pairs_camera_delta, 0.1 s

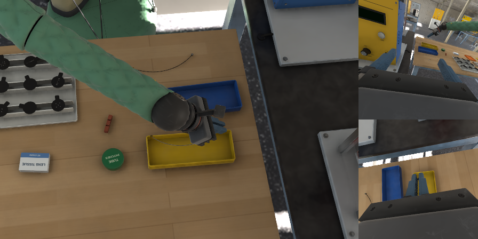R 106 21 1264, 61 18 77, 21 90 -38, 6. L 185 -639 1432, 9 96 -28, -99 6 -14, 110. Camera 1297, 7 -40 -91

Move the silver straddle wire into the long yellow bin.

R: position x=+5 y=+15 z=+34 rotation rx=+0.0 ry=+0.3 rz=+0.1 grip=-5 | L: position x=+0 y=+0 z=+0 rotation rx=-0.1 ry=+0.0 rz=+0.0
